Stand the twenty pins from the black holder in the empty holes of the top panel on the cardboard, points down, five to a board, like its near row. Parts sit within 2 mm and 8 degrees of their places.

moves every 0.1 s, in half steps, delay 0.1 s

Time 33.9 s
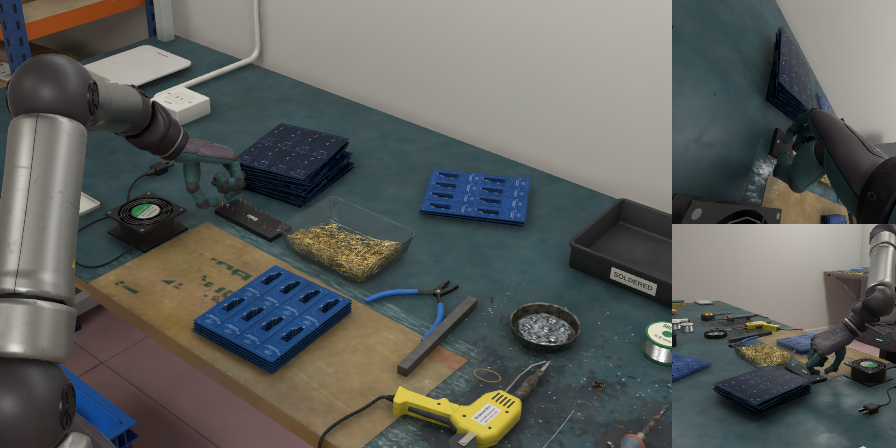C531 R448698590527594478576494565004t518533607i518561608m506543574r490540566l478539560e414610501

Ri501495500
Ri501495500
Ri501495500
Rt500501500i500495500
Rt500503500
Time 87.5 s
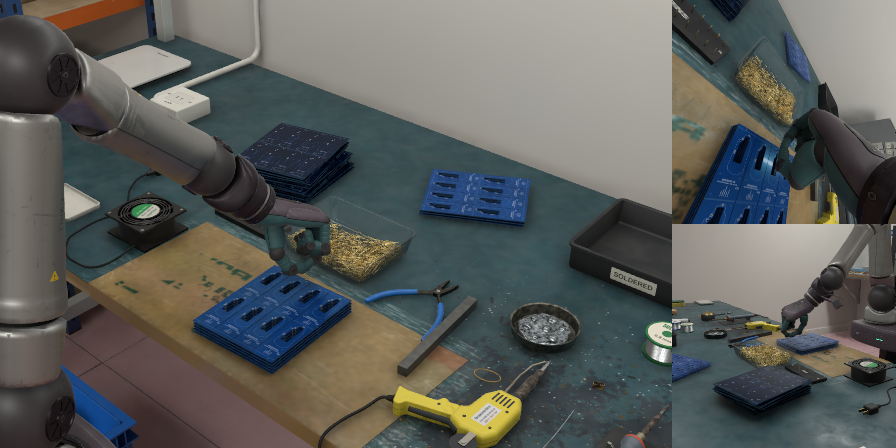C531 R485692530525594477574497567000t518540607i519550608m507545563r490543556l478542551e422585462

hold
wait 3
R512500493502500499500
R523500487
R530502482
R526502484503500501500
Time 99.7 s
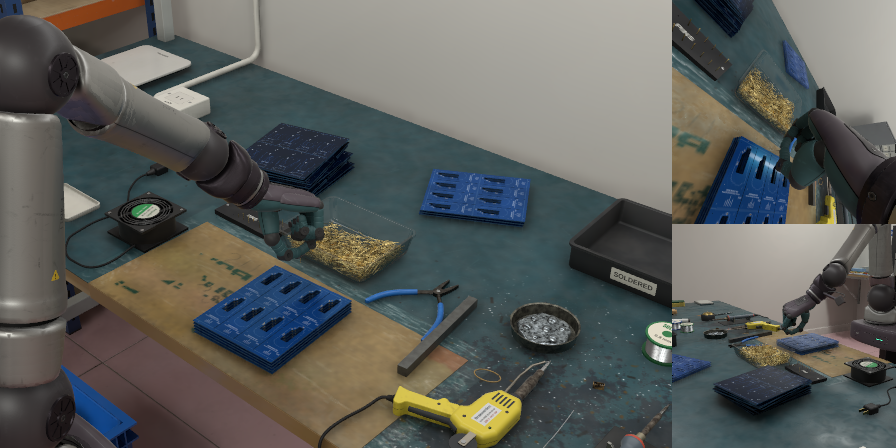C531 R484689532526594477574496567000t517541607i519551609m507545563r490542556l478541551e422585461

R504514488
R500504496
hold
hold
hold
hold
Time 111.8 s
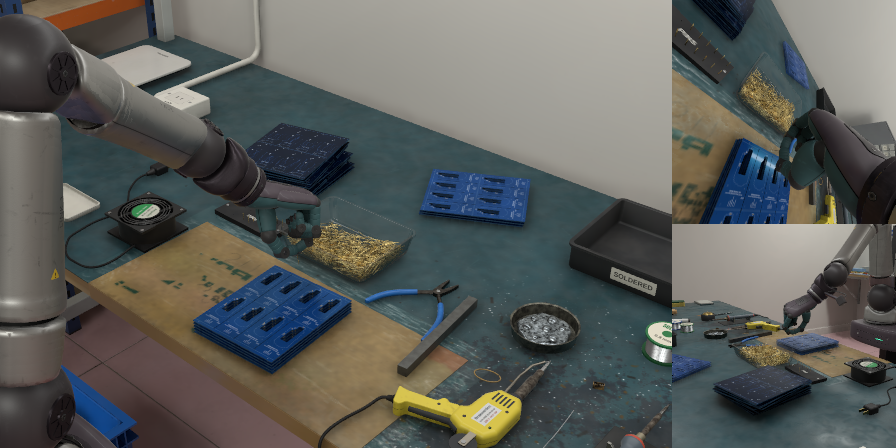C531 R483689533526594477574496567000t517540607i519551608m506545563r490542556l478542551e422584461

R507516484
R503508492
hold
hold
hold
hold
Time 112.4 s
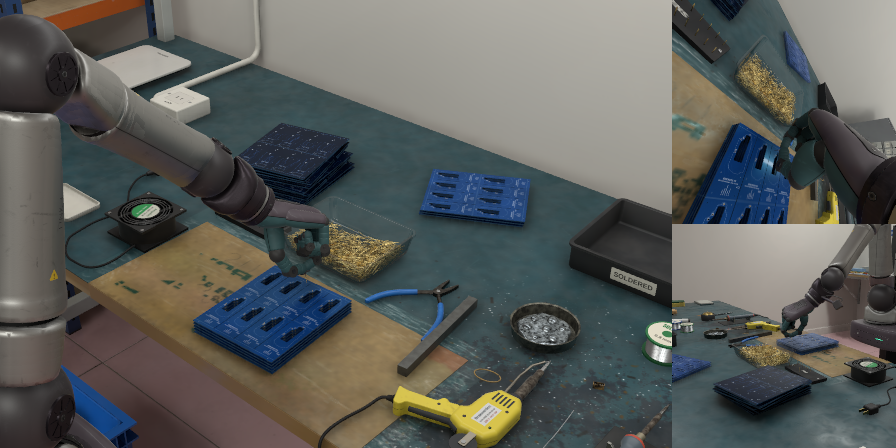C531 R485692530526594477574496567000t517540607i519551608m506545563r490542556l478542551e422585462

hold
R503500492495500504500
R506502487491500505500
R507502484491500505500
R505504485493500505500
R504504488494500502500
R503504490
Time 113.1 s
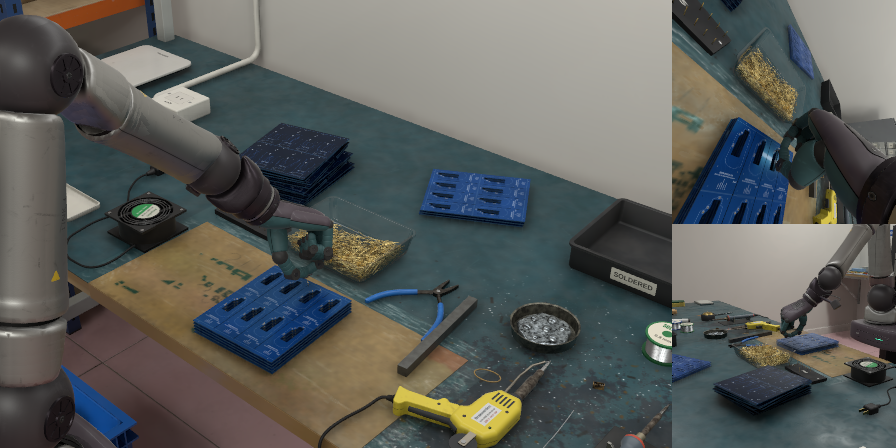C531 R486692527522593472574502567000t517540607i519551608m506545563r490542556l478542551e424585462

hold
R500502496
R501504497
hold
R499502498
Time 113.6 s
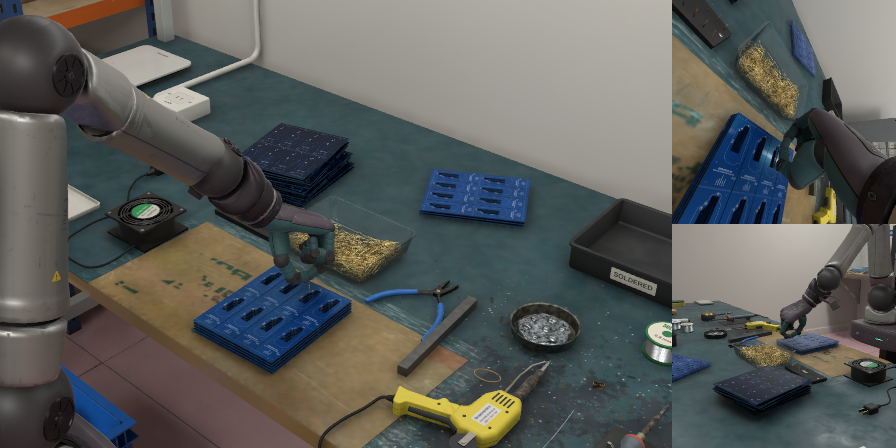C531 R486693527523593471574503567000t517540607i519551608m506545563r490542556l478542551e424585463

hold
hold
hold
hold
R501500497
R501502497
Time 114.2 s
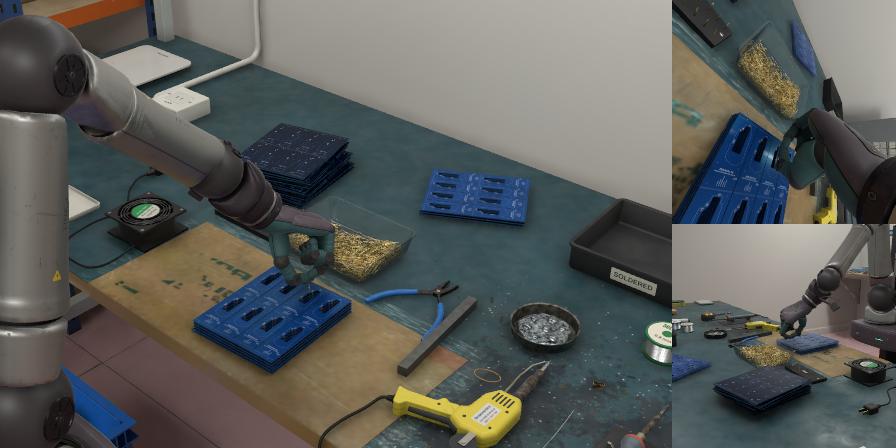C531 R486694527523593471574503567000t517540607i519551608m506545563r490542556l478542551e424585463

R501506497
R499506498
hold
hold
hold
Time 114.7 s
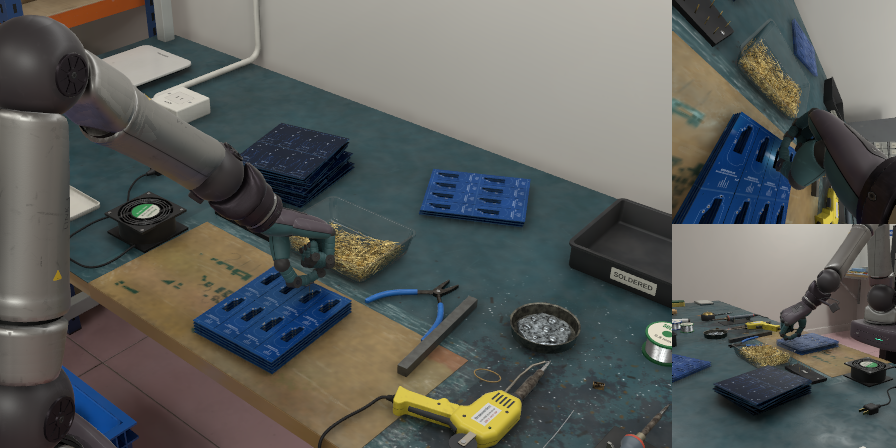C531 R486695527523593471574503567000t517540607i519551608m506545563r490542556l478542551e424585464

hold
hold
Rt502512493i502488492
R499500498t501500500i500499500
Rt500498500i500502500
Rt500496500i499505500
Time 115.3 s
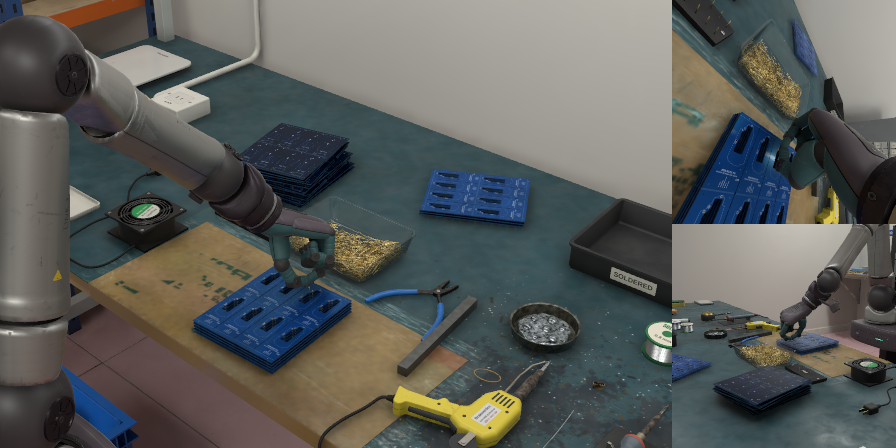C531 R486695527523593471574503567000t517539607i519552608m506545563r490542556l478542551e424586464

Rt500493501i499509500m500499505r500500503l500498504
Rt500495500m500498507r500499504l500499503
Ri499505500m500498507r500500505l501498506
Rt500499499m500500506r500499504l501500503
Rm500500502r500500504l500500503
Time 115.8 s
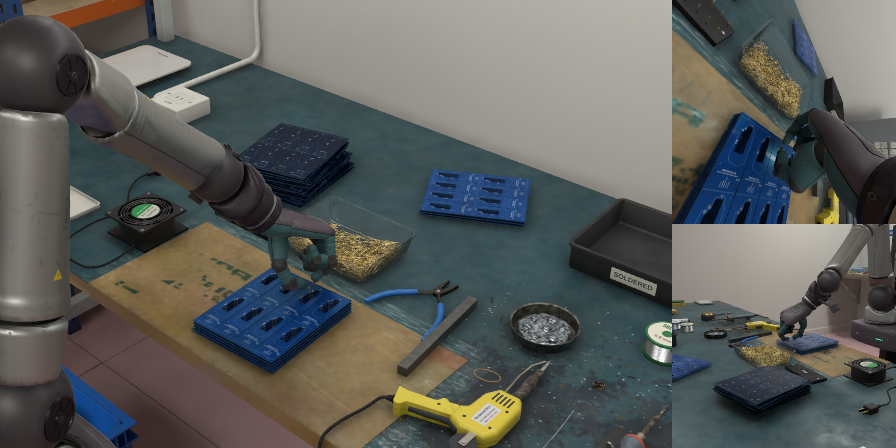C531 R486695527523593471574503567004t517533607i518561608m506543571r490542562l478540556e424586464

R501500497m500500502r500500502l500500502
R501496497m500500502r500500502
R501490497l501500501
R498480501l501500501
R495472508r500499501
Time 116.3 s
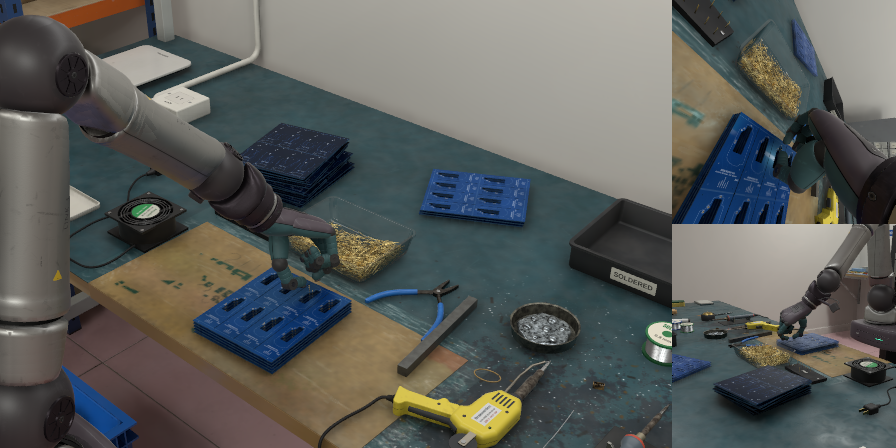C531 R486693527523593471574503567004t517533606i518561608m506543573r490541565l479540559e424585463

R487468527502500499500
R477466552504500499500m500500501r500499501l500499501
R466468579
R458472602503502497500
R450478616505502496500
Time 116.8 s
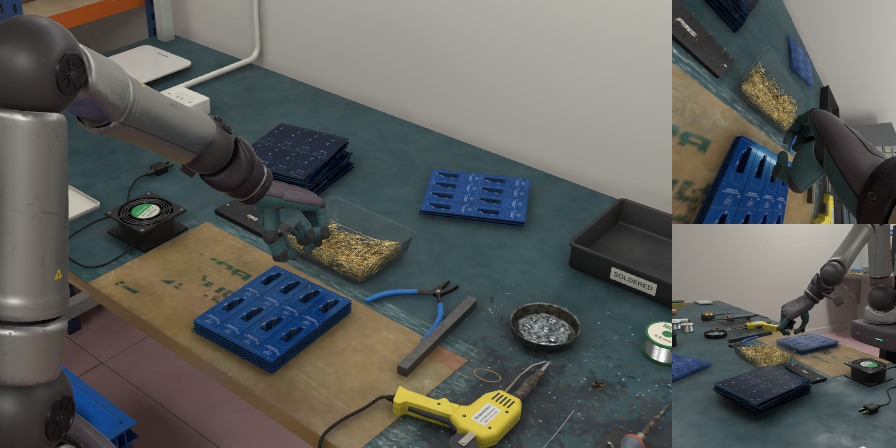C531 R481687540523593473575501567004t517533606i518561608m506543574r490540566l479539560e423586466

R447486623505502496500e503532569
R447494625506502498500
R447502625506502498500
R449510623506502498500
R448520621505500496500
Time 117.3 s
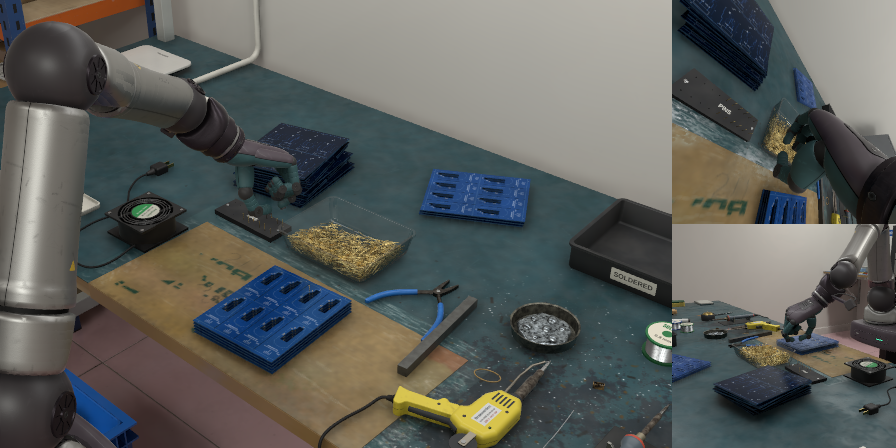C531 R470686568525594475576497565004t517533606i518561608m506543574r490540566l479539560e423595483

R454532608505500496500
R463542587505500496500
R475544559
R487540533504500499500
R492532514
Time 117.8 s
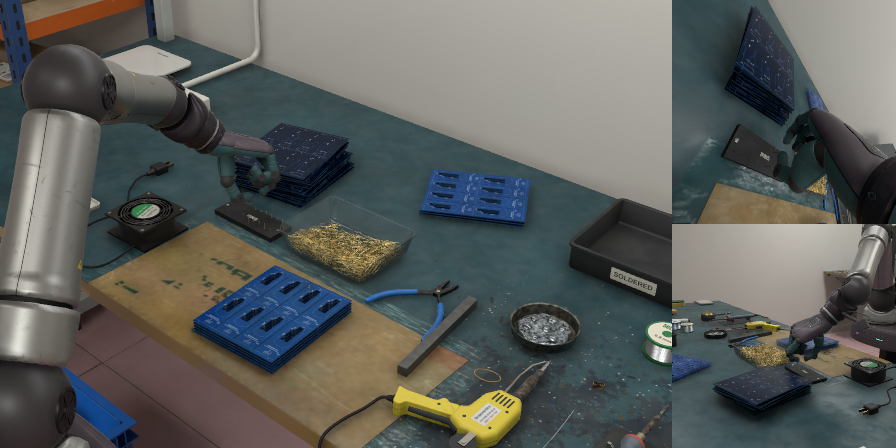C531 R462695586527594478576494565004t517533606i518561608m506543574r490540566l479539560e421607498

R497524503
R499514498
hold
hold
hold
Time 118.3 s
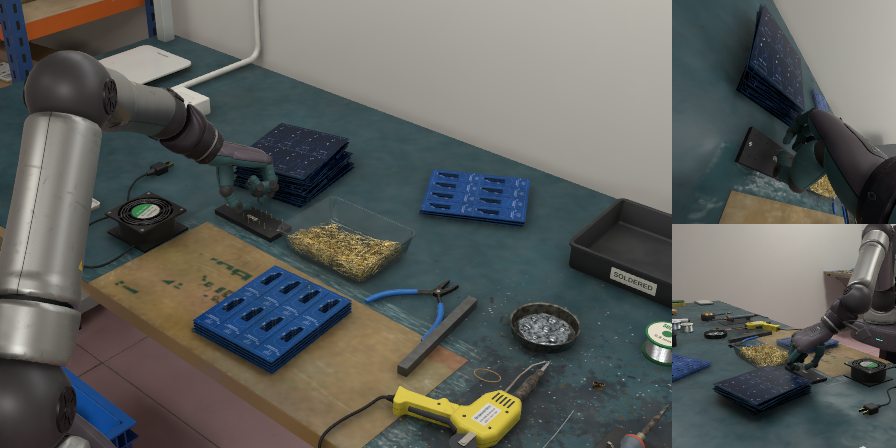C531 R462698586527594478576493565004t517533606i518561608m506543574r490540566l479539560e420608500

R501498497
hold
hold
hold
hold
hold
hold
hold
hold
hold
R499500498
hold
hold
hold
R501498497
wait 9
Rt500505500i501494500
hold
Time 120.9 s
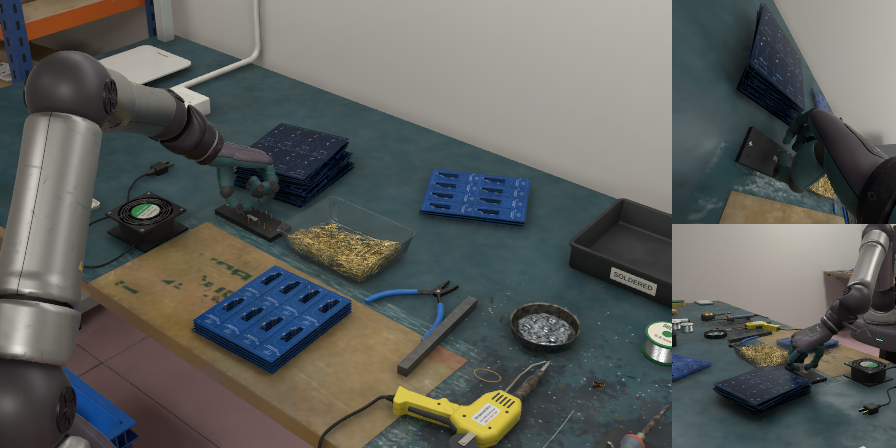C531 R462699586527594478576493565003t517534606i518560608m506543574r490540566l479539560e420609500

Ri501494500
Ri500494499
Ri500495499
Rt500501500
Rt500503500
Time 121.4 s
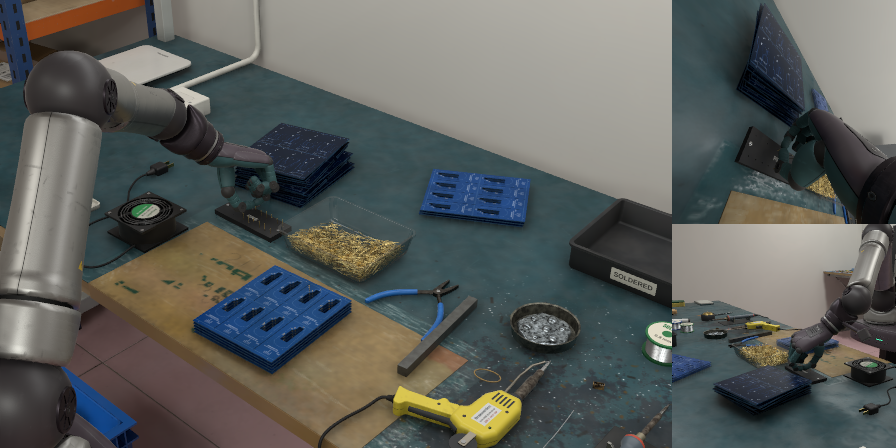C531 R462699586527594478576493565000t517538606i519552608m506543574r490540566l479539560e420609500

Rt500504500i500499500
Rt500505500
Rt501506496i501494496m500500499l500500499
Rt502514490i503486490m500500497r500500497l501501498
Rt504521484i505479483l501500497
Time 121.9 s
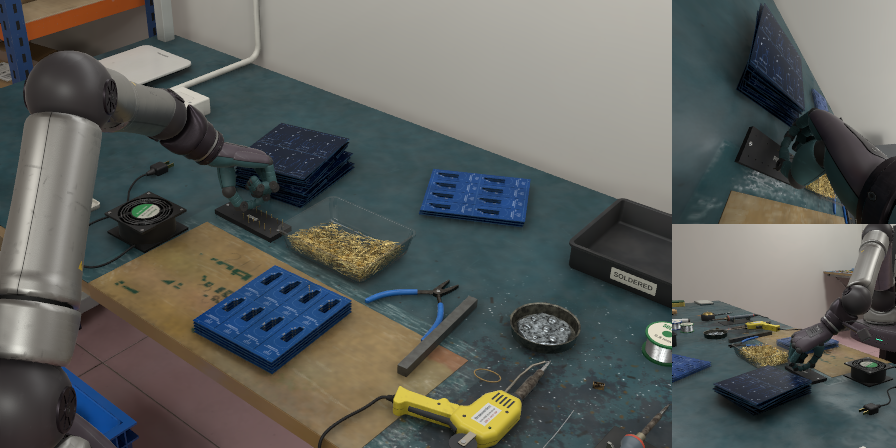C531 R462699586527594478576493565000t517541607i519552608m506543573r490540565l479539559e420609500

Rt504522484i505479483m500500497r500500497l501501497
Rm500500497r500500497
R501496497t504522483m500500497r500500497l500500498
R501492497m500500497r500500497l500500498
R501490497m500500497r500500497l500500498
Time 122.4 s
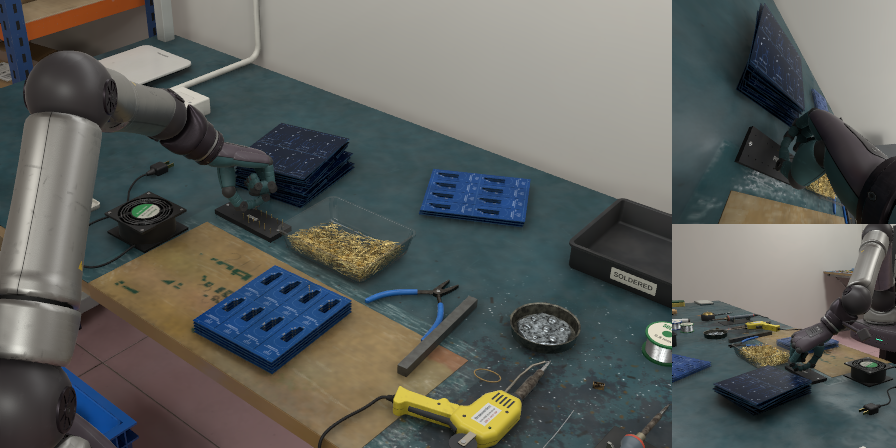C531 R462698586527594478576493565000t517541607i519552608m507543568r490540560l479539555e420608499

hold
Rm500500497r500501498l500501498
hold
hold
Rm500501498r500501499l500501499
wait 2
R499492498i505479482m500501499r499501499
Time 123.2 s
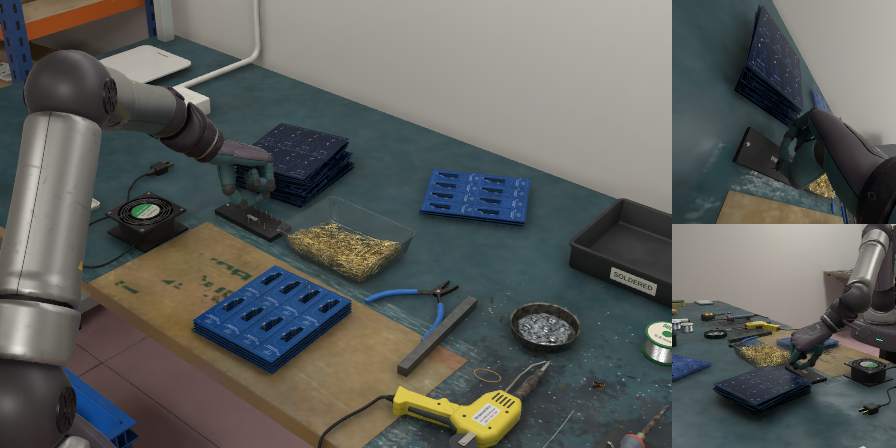C531 R462698586527594478576493565000t518541607i519552608m507544563r490541557l478541552e420608499

R499484496
R502474493
R505466485
R514460465
R523456442
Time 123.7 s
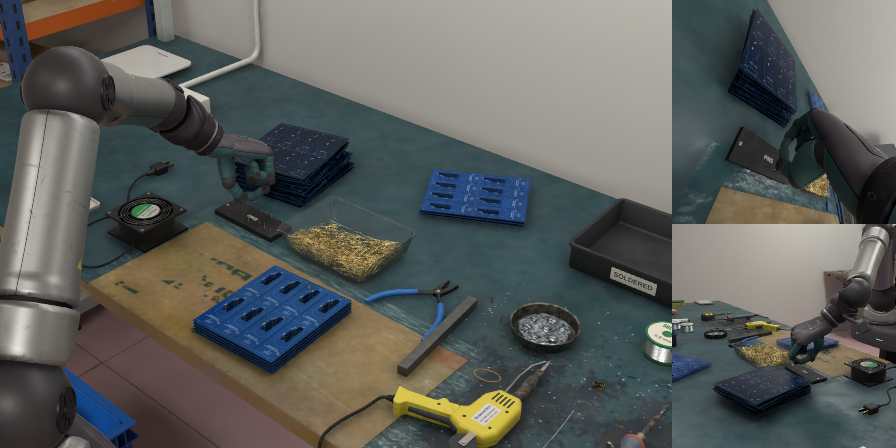C531 R463692584527594478576493565000t518541607i519551608m507545562r490542556l478542551e420605496

R534458416499500503500
R541464396499498503500
R547474383e514442413
R550482378498498501500
R550490378
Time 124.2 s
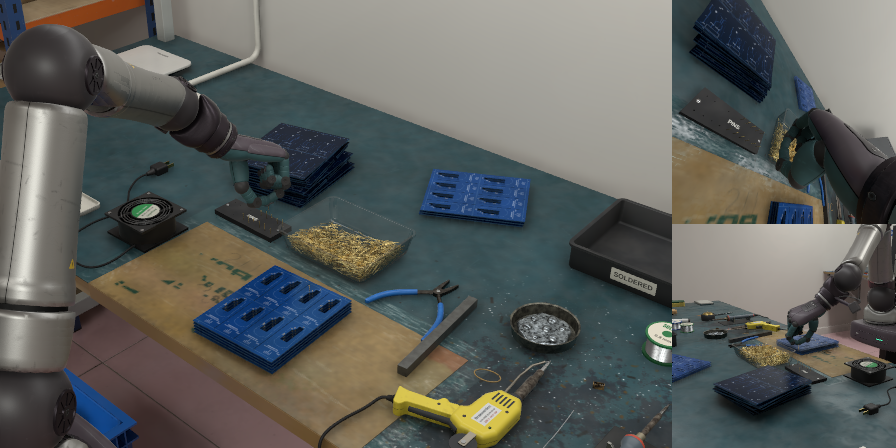C531 R472686563526594478575494566000t518541607i519551608m507545562r490542556l478542551e422592479

R550498378498498501500
R550506378499498503500
R546512381
R541520396
R532524417498498501500
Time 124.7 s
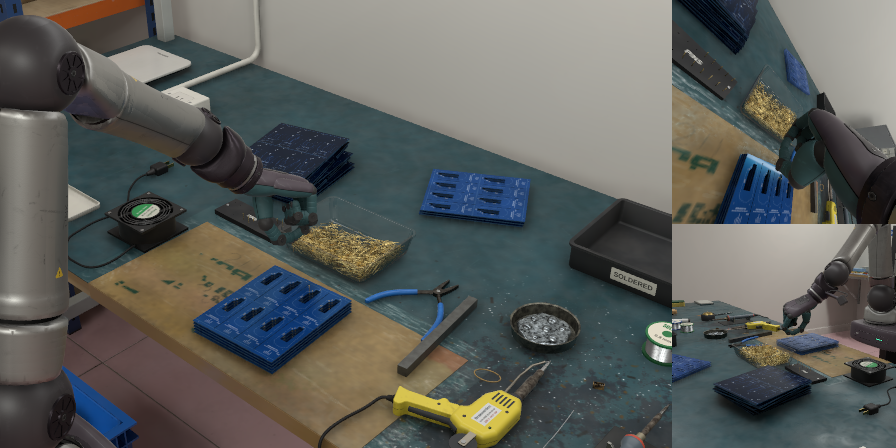C531 R482687537526594478574496567000t518541607i519551608m507545562r490542556l478542551e422585463

R522528445
R513526467
R505516485
R502508493
hold
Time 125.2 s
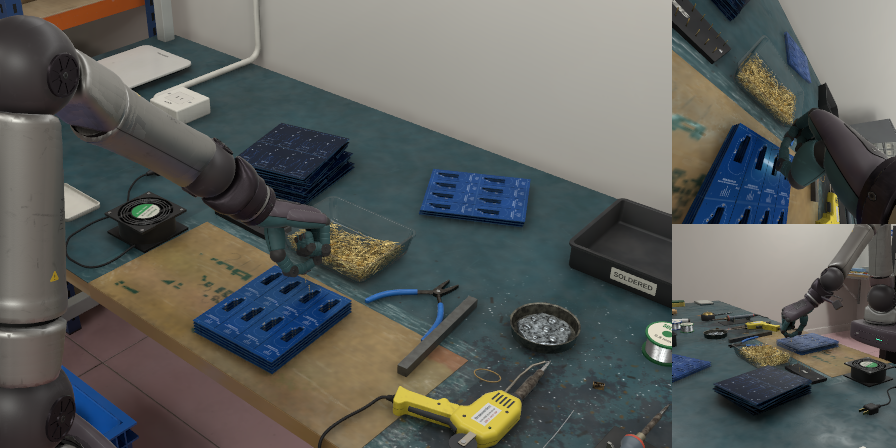C531 R485692530526594477574496567000t517541607i519551608m507545562r490542556l478542551e422585462

hold
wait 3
R497498486492500497500
R494498474486500491500
R492500469480500488500
R493502471482500488500
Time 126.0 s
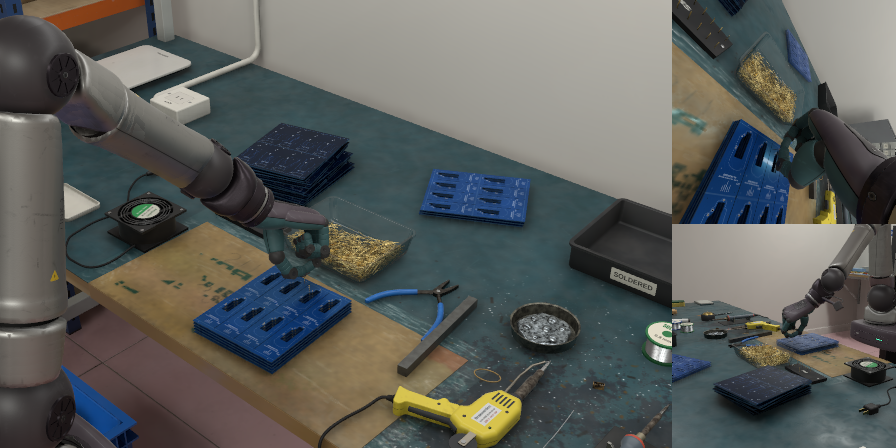C531 R485692528528592472574498567000t517541607i519551608m507545562r490542556l478542551e421585462

R496504478
R499504485
R500504494
hold
R499504498
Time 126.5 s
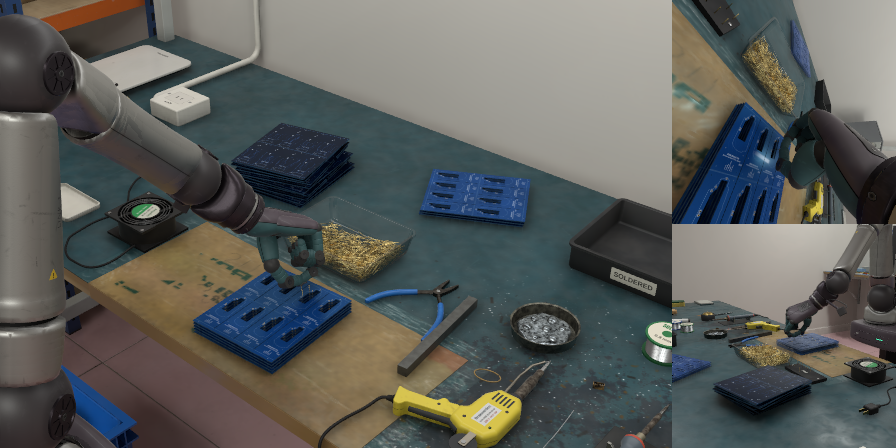C531 R484693524532588466574499568000t517541607i519551608m507545562r490542556l478542551e421585463

R499504498
hold
R500504496
hold
hold
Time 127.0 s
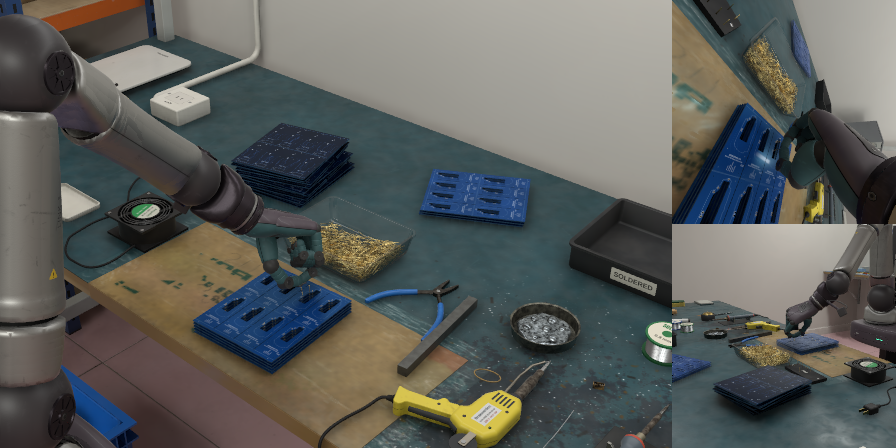C531 R484693524532589467574499568000t517541607i519551608m507545562r490542556l478542551e421585463

hold
R502500495
R502496495
hold
R500498496
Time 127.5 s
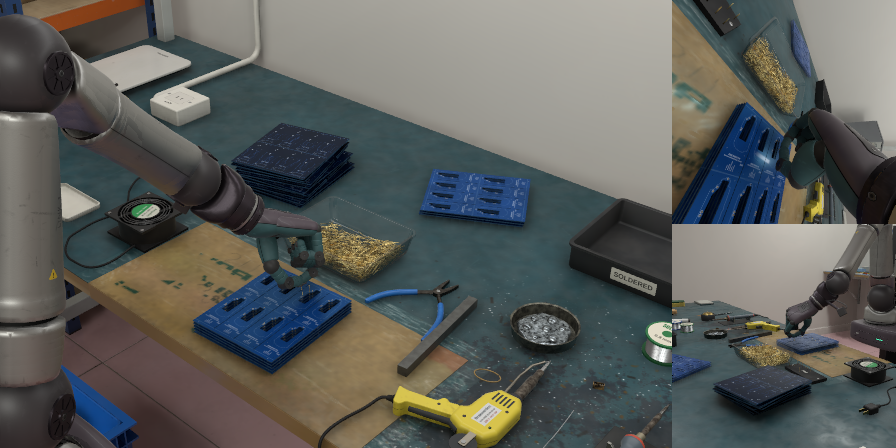C531 R484693524532588466574499568000t517541607i519551608m507545562r490542556l478542551e421585462

R500502496
hold
R499504498
hold
R499500498
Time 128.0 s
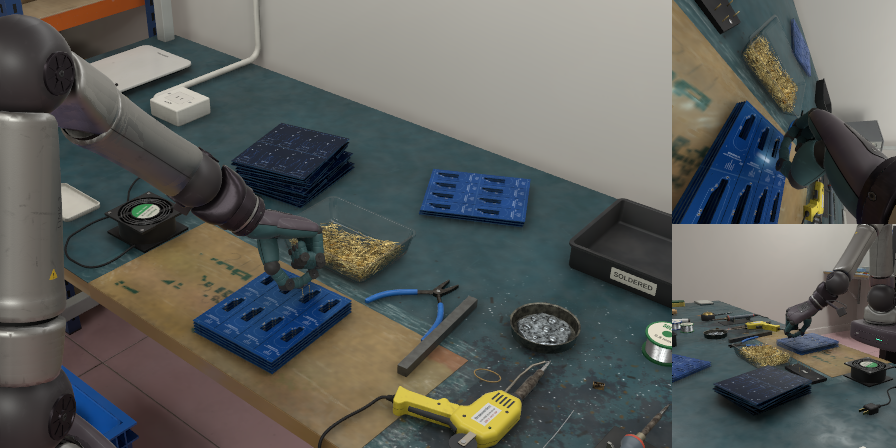C531 R484693524532588466574499568000t517541607i519551608m507545562r490542556l478542551e421585463

hold
hold
R499500498
R500502500
R500506500
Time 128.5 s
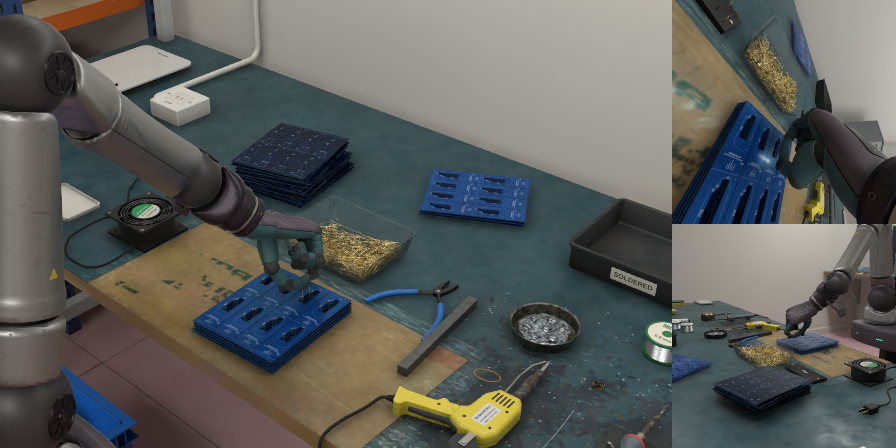C531 R484694524532588466574499568000t517541607i519551608m507545562r490542556l478542551e421585463

R500506500
hold
hold
hold
hold
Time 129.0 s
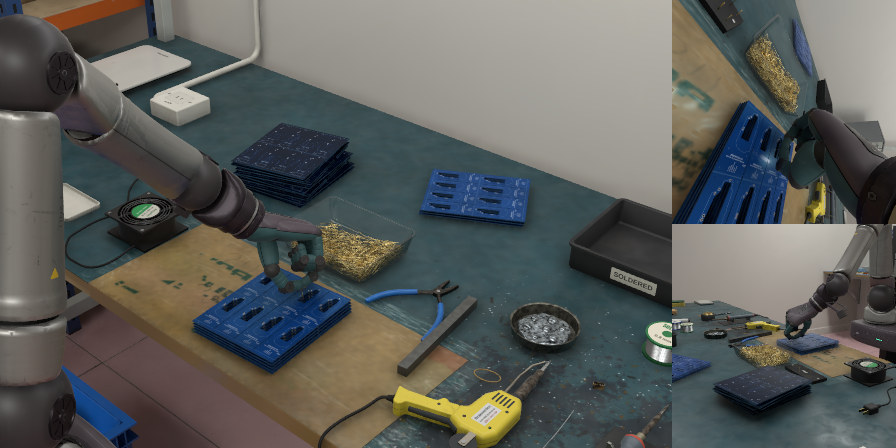C531 R484695524532588466574499568000t517541607i519551608m507545562r490542556l478542551e421585464

hold
Rt502512492i503489492
R501500497t500499500i500499500
Rt500498500i500502500
Rt500495500i499504500
Rt500492501i499510500m500499503r500499502l500499502
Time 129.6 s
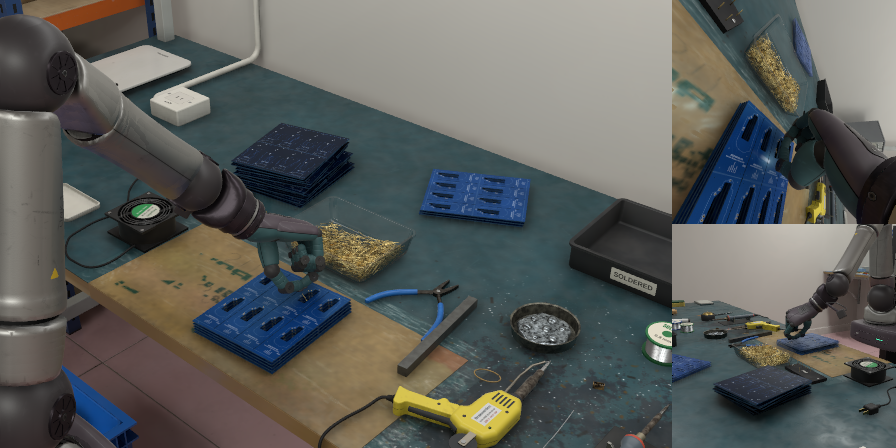C531 R484695524532588466574499568000t517539607i519553608m507545562r490542556l478542551e421585464

Rt500494500m500499504r500499504
Rm500499506l501498505
Rm500500506r500499506l500499504
Rm500500506l500500503
R499500498m500500505r500500504l500500503
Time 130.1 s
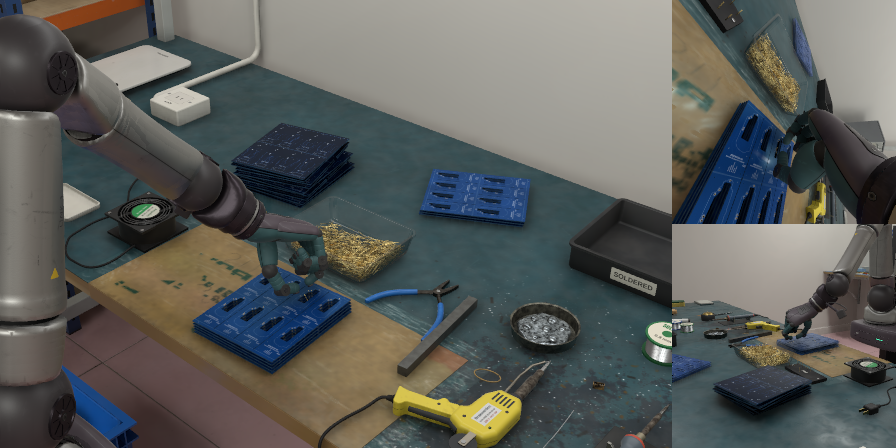C531 R484695524532588466574499568004t517533607i518561608m507544570r490540563l478540557e421585464

R499496498r500500502l501500502
R499490498r500500502
R498480501m500500501l501500501
R495472508
R487468527503500501500
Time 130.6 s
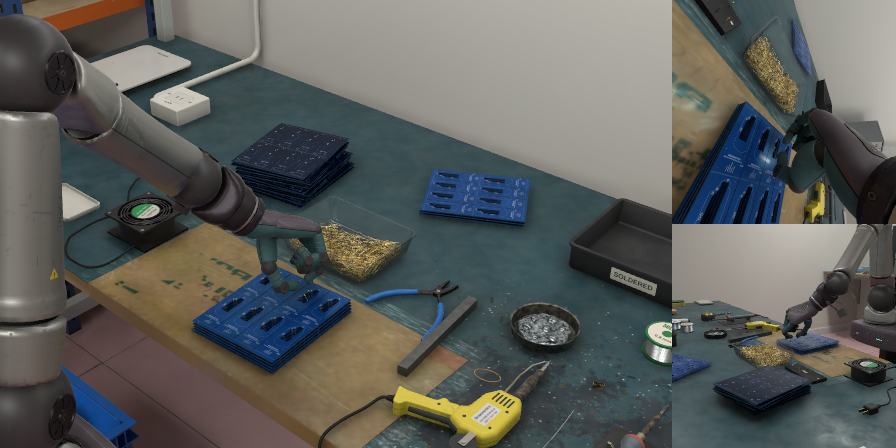C531 R484692525532588467574499568005t517533607i518561608m507544574r490540566l479540559e421585463

R476466548504502500500
R464468574505502502500
R454472597507502502500
R447478613508502503500
R443486618508502503500
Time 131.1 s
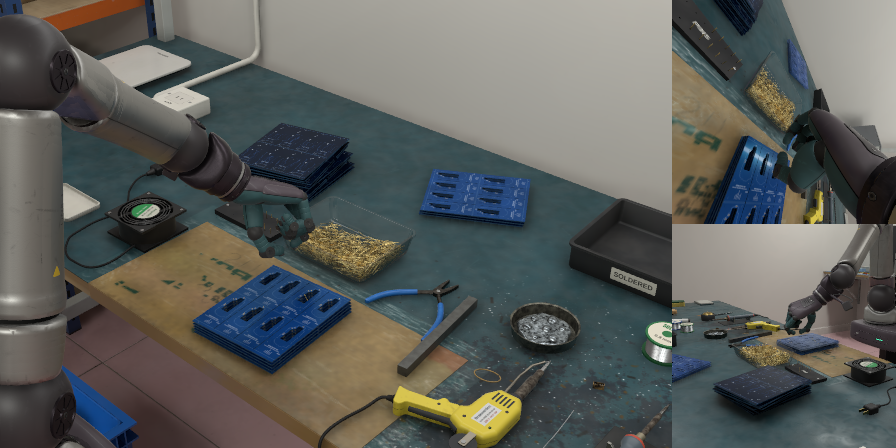C531 R476686542531590470575497567005t517533607i518561608m507544574r490540566l479540559e420587468

R443494618508502503500
R443502618510502503500
R443510618510502503500
R444520616510500503500e497552582
R450532603507500502500e499554580
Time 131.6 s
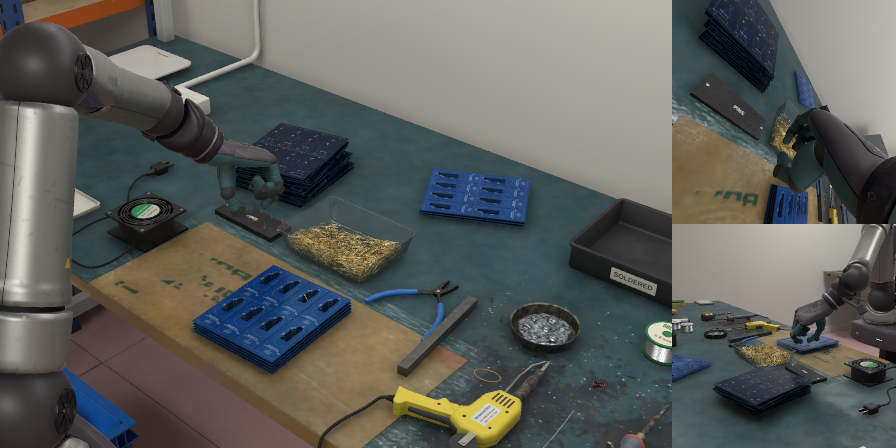C531 R463687568528593475576495565005t517533607i518561608m507544574r490540566l479540559e419596484

R461542583507500502500
R472544556
R486540529504502500500
R494532511
R499524503503500501500
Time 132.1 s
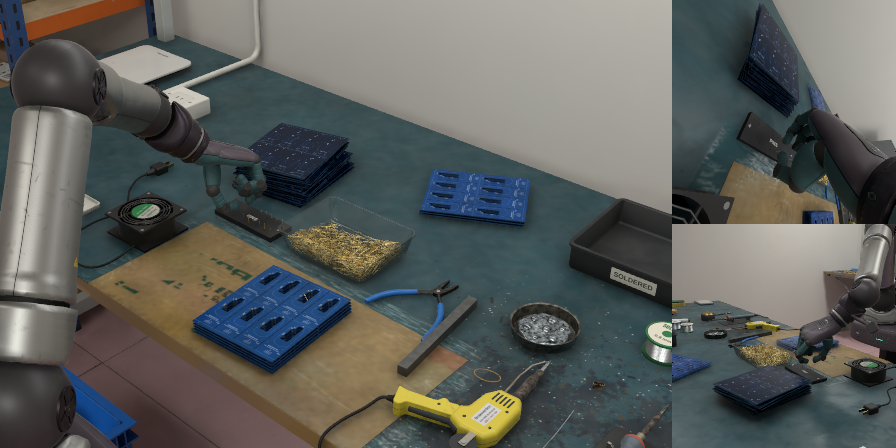C531 R457696581527593477576493564005t517533607i518561608m507544574r490540566l479540559e419604496

R500514500
hold
hold
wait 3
Rt500505500i500495500
hold
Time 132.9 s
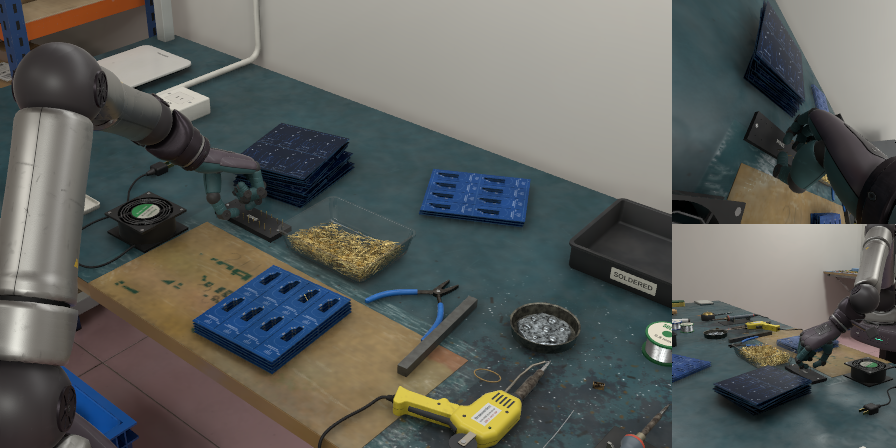C531 R457698581527594478576493565001t517535607i518559608m507544574r490540566l479540559e419605496

Ri500495500
Ri501495500
Ri501495500
Rt500501499
Rt500504499i500498499
